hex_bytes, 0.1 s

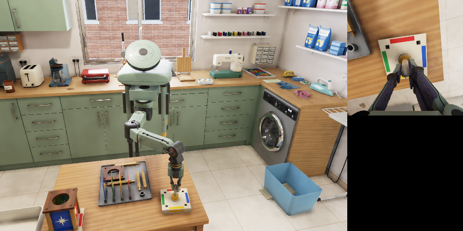R 28 942 1051, 0 100 1, 100 0 -3, 16. Base. Camera 1803, 1 43 90, 100 -2 0

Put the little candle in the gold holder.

800801823800800800E71800800800
